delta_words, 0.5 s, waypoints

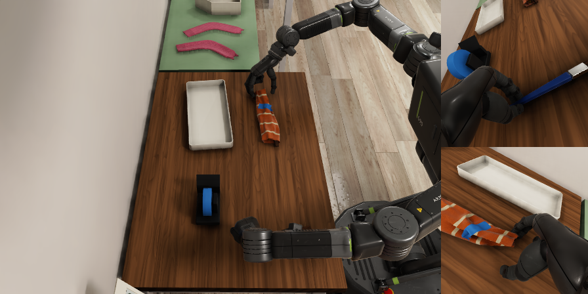R 146 1054 1249, 6 94 -33, -98 0 -18, 62, tips 15 8 124, 24 85 125, 7 85 125, -10 40 66, -21 39 60. L 84 1058 606, 14 99 5, 31 0 -95, 4, tips 15 -35 124, 24 -54 125, 8 -53 125, -10 -42 56, -22 -41 51. Base. Camera 1078, -1 74 68, 100 1 0

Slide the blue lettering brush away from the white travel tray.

R left 1 up 21 away 22t500499500i500500500m500500500r500500499l500500500 L down 3 near 1 tipaway 0 open 6t500502500i500497500m500497500r500501500l501500500 B500500500
